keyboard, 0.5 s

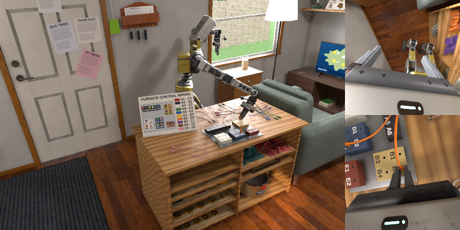R 487 933 1749, -53 81 -23, -39 0 92, 11. L 433 641 2663, 0 100 0, -2 0 -100, 110. Base. Camera 990, -2 45 89, 100 5 0

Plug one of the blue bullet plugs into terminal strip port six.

R> d6 r19 w2 z15
